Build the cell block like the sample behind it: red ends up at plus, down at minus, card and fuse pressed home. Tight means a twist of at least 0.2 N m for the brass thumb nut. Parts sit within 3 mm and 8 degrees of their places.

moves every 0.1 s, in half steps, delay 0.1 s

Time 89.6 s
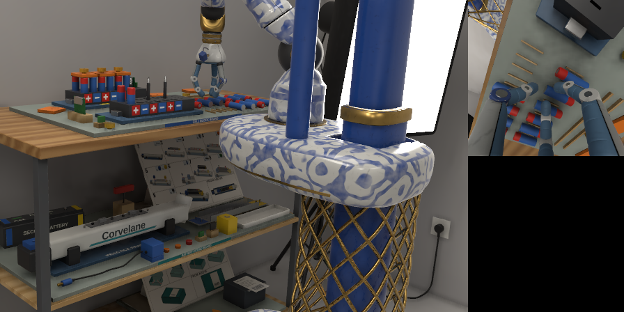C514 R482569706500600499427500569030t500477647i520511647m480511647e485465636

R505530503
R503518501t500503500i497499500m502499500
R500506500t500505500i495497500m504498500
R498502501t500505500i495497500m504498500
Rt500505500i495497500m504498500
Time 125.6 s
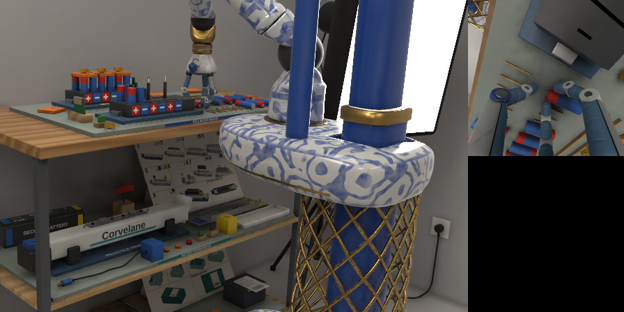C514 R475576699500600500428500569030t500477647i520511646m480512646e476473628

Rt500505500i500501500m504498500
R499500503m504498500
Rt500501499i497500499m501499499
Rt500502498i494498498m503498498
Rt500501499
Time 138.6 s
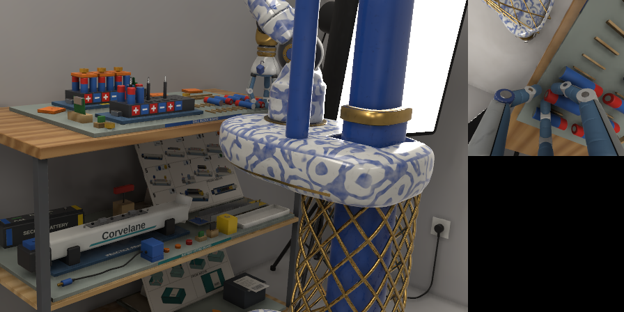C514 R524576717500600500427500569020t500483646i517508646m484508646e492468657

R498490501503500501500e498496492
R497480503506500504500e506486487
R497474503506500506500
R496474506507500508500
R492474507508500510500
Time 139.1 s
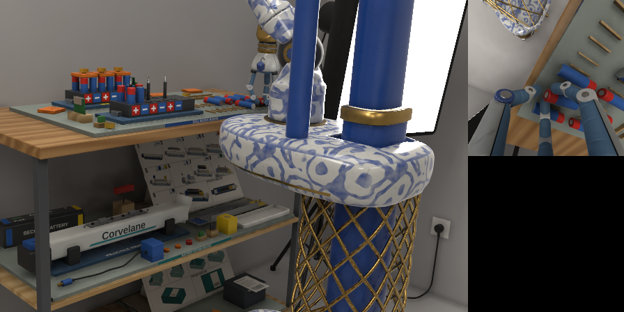C514 R523572717497600503427496568019t500483646i517508646m484507646e493466655

R490476509510500511500
R489478510513500513500
R487482513513500513500
R484484516513500515500
R482486516513500515500
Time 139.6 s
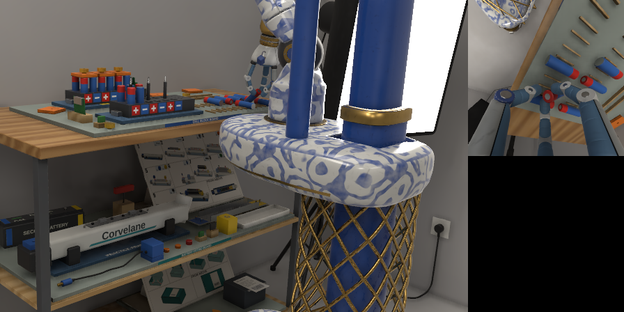C514 R521567720488599511428483568019t500483646i517508646m484507646e500460651

R483486514513500515500
R485484513513500513500
R487478513513500513500
R490476509510500511500
R495482504506500506500
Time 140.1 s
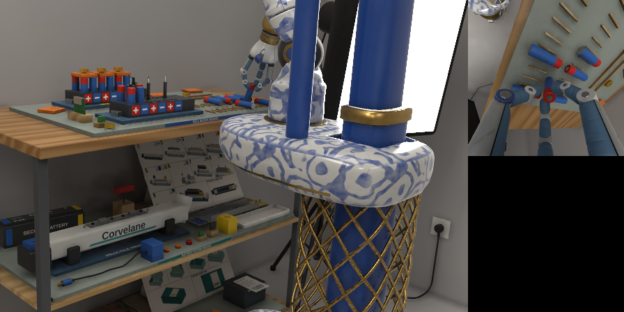C514 R516562725475594524432466564019t500483646i517508646m484507646e507455649

hold
hold
hold
hold
hold
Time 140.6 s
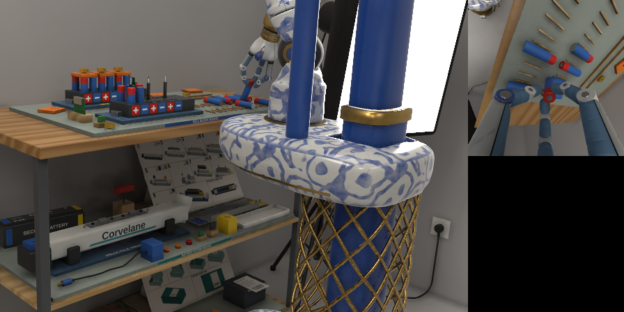C514 R515560725472592526433462563019t500483646i517508646m484507646e509454647

hold
hold
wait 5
R491480490501494497500e499494477
R475460476502484493500
R451456453504470486500
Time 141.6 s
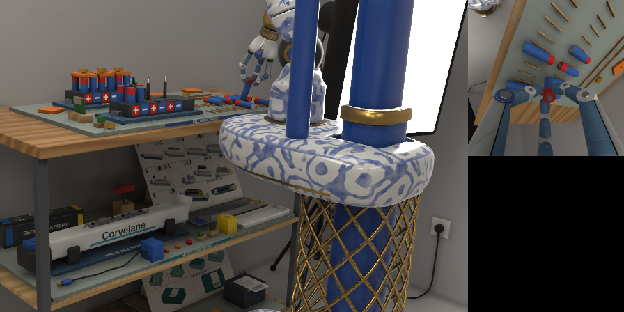C514 R514557724473593526430463561019t500483646i517508646m484507646e509453645

R433460436505458482500
R423462424504450480500e529478415
R422462422502448480500e514488420
R422462422502448480500e498498423
R422460422500448481500e484506425
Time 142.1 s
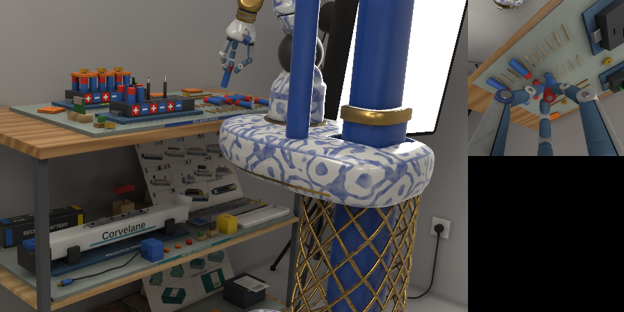C514 R495547706479596520407475526019t500484646i517508646m484507646e515447624

R422460422501448483500
R420460423499448484500
R422462422497448484500
R421462425497448484500
R420460423498446486500
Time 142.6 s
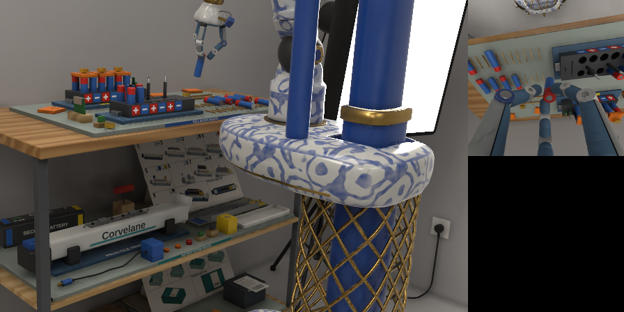C514 R477537687487598513402489484019t500484646i517508646m484507646e512450606

R420460423496446487500
R420462423494446487500e498502492
R420464423492446488500e491502499
R420470421492446490500e482504504
R423486424491448490500e473510502
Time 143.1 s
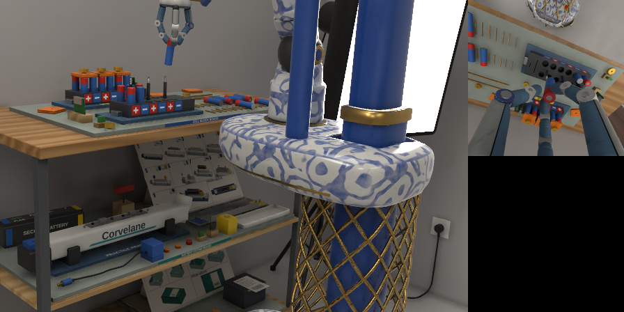C514 R456527666495600506420500439019t500484646i517508646m484507646e511451601

R439528442492458494500e464516499
R458566461494472496500
R481570481
R494552494498496501500
R500526500
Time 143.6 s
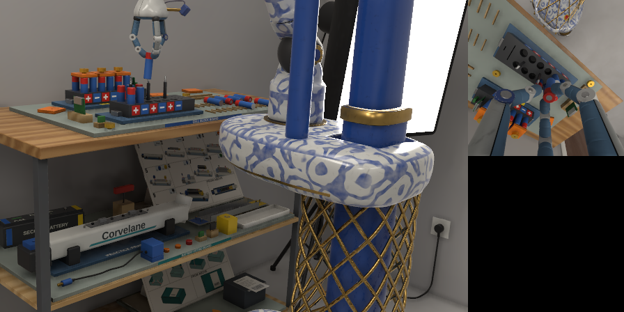C514 R443537652501600500443501418019t500484646i517508646m484507646e503455600

hold
R500500500
hold
hold
hold
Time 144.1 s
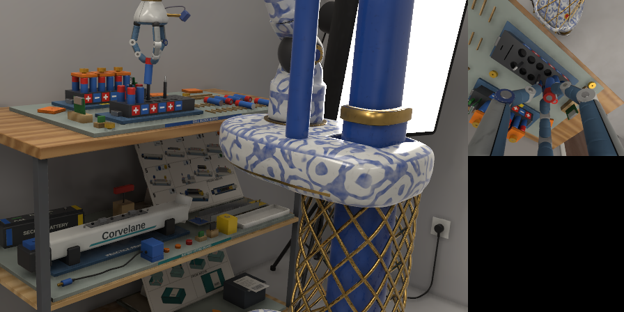C514 R443539652500600500444500417019t500484646i517508646m484507646e502455601

hold
hold
hold
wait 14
R499512498510500492500
R499526498519500487500
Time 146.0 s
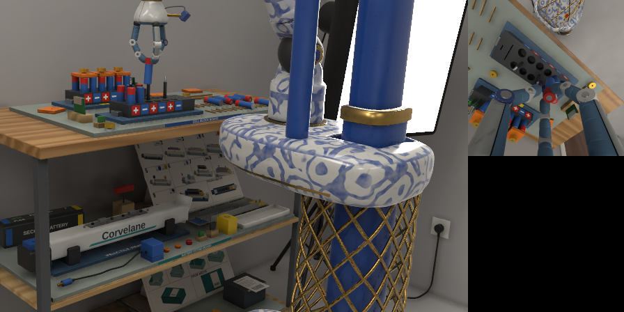C514 R443539652500600500444500417019t500484646i517508646m484507646e502455601

R499542496514500491500e470528468
R500552500505500496500
R501544502
R500530500
R502526499
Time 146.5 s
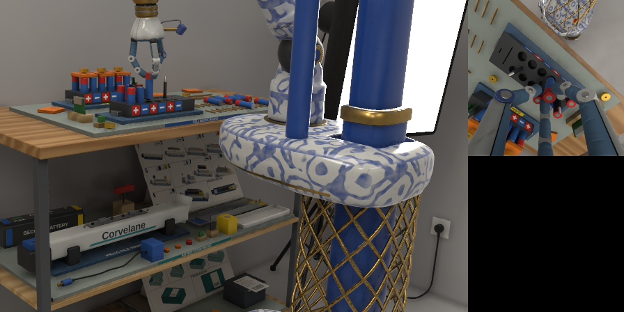C514 R443550652507599509444511418019t500484646i517508646m484507646e495461595

R502528499
R500530500
R500530500
R500518500
R500506500
